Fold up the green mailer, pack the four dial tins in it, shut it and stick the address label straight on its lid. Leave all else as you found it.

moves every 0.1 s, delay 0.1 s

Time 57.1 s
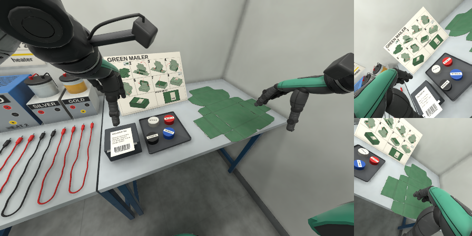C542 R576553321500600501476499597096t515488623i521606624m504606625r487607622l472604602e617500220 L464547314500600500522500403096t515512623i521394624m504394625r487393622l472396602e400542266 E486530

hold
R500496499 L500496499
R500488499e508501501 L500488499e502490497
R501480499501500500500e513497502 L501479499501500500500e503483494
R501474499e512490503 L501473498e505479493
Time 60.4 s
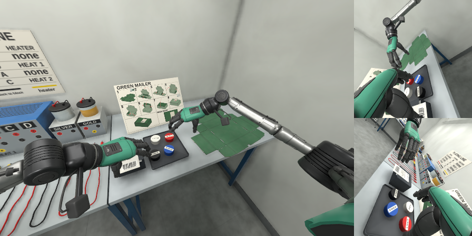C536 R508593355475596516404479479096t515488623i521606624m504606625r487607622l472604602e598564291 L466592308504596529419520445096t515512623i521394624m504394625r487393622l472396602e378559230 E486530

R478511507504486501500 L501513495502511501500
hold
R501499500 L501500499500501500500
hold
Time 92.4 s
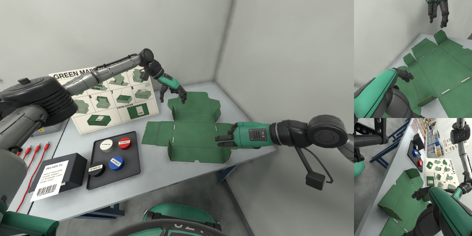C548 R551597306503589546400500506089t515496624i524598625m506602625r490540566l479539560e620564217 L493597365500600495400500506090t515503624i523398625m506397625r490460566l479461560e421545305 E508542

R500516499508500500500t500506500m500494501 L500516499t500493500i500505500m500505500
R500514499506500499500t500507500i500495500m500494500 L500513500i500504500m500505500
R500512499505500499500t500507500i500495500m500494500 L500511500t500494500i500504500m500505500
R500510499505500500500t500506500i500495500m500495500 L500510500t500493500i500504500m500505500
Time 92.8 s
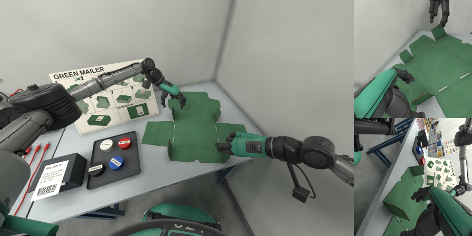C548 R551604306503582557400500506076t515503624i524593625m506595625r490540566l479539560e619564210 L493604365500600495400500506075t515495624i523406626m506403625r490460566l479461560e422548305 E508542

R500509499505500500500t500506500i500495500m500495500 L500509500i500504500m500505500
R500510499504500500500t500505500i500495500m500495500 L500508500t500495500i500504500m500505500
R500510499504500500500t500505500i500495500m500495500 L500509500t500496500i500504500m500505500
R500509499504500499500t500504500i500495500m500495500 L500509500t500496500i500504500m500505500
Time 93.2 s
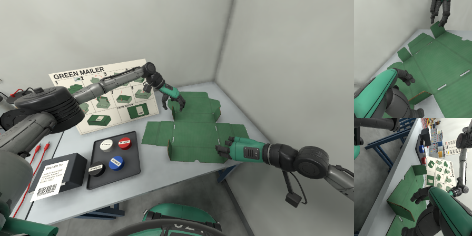C548 R551609306503578562400500506062t515511624i523586625m506588625r490540566l479539560e618565206 L493608365500600495400500506063t515488624i523411626m506409625r490460566l479461560e423550304 E508542

R500506499503500499500t500504500i500495500m500495500 L500506500i500504500m500505500
Rt500503500i500495500m500495500 Lt500497500i500504500m500505500
Rt500503500i500495500m500495500 Lt500497500i500504500m500505500
Rt500503500i500495500m500495500 Li500504500m500505500
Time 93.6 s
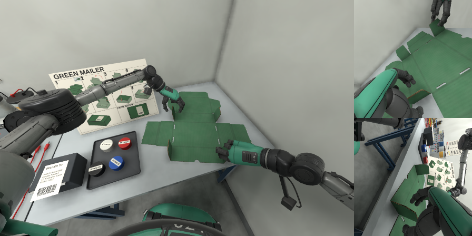C548 R551611306504575566400500506051t515515624i523580625m506582625r490540566l479539560e617566204 L493611365500600495400500506054t515484624i523416626m506415625r490460566l479461560e423551304 E508542

Rt500503500i500495500m500495500 Lt500497500i501505500m500505500
Rt500503500i500495500m500495500 Lt500497500i501505500m500505500
Rt500503500i500495500m500495500 Li500505500m500505500
Rt500503500i500495500m500495500 Lt500497500i500505500m500505500
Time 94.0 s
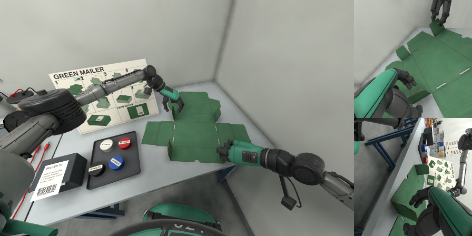C548 R551611306504575566400500506042t515519624i523574625m506576625r490540566l479539560e617566204 L493611365500600495400500506045t515481624i524421626m506422625r490460566l479461560e423551304 E508542

Rt500503500i500495500m500495500 Li500505500m500505500
Rt500504500i500495500m500495500 Lt500497500i500506500m500505500
Ri500495500m500495500 Lt500497500i500506500m500505500
Rt500504500i500495500m500495500 Lt500497500i500506500m500505500
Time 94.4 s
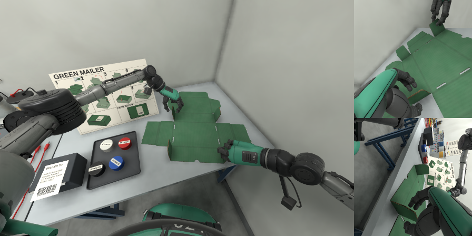C548 R551611306504575566400500506032t515522624i523568625m506570625r490540566l479539560e617566204 L493611365500600495400500506036t515478624i524427626m506428625r490460566l479461560e423551304 E508542

Rt500504500i500495500m500495500 Lt500497500i500506500m500505500
Rt500504500i500495500m500495500 Lt500497500i500506500m500505500
Rt500504500i500495500m500495500 Lt500497500i500506500m500505500
Rt500504500i500495500m500495500 Lt500496500i500506500m500505500
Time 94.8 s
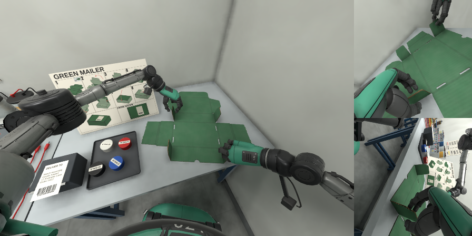C548 R551611306504575566400500506022t515526624i523562626m506564625r490540566l479539560e617566204 L493611365500600495400500506025t515475624i524435626m506434625r490460566l479461560e423551304 E508542

Rt500504500i500494500m500495500 Lt500496500i500506500m500505500
Rt500504500i500494500m500495500 Lt500496500i500506500m500505500
Rt500504500i500494500m500495500 Lt500496500i500506500m500505500
Rt500504500i500495500m500495500 Lt500496500i500506500m500505500
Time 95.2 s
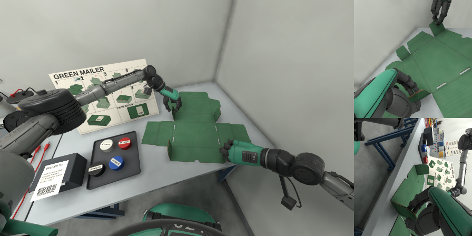C548 R551611306504575566400500506011t515531624i524556626m506558625r490540566l479539560e617566204 L493611365500600495400500506014t515471624i524442626m506440625r490460566l479461560e423551304 E508542

Rt500505500m500495500 Lt500496500i500506499m500505500
Rt500505500m500496500 Lt500496500m500505500
Rt500511496i498493497m500496497r500500499l500500499 Lt500496500m500505500
Rt502524489i496485493m499490493r500500497l500500497 Lt500495500
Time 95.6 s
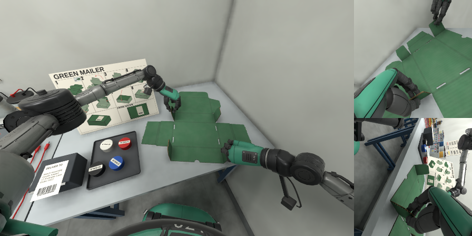C548 R551611306504575566400500506003t515535625i524552626m506552625r490540566l479539560e617566204 L493611365500600495400500506004t515466624i524449625m506446625r490460566l479461560e423551304 E508542

Rt505535481i494478489m499485490l501500497 Lt501489496i498505498m500504497r500500499l500500499
Rt505535481r500500497 Lt503475489i496512494m499510493r500500497l500500497
Ri493478490r500500497l501501497 Lt505464480i494519490m498517488l501500497
Ri494478489 Li495519490r500500497
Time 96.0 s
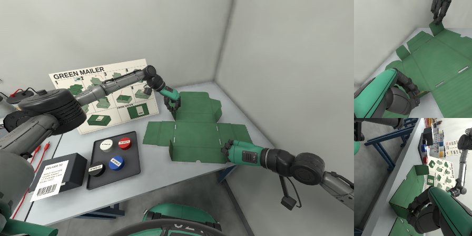C548 R551611306504575566400500506000t515538623i524551626m505549623r490540563l479539557e617566204 L493611365500600495400501506000t515463624i524449625m506448624r490460565l479461559e423551304 E508542

Rr500500497 Lt505465481i495520490m499517490r500500497l501499497
Rl502499506 L499500500
Ri494479489l501499506 Li495520490r500500497
Rl501499506 Lr500499497l500500498
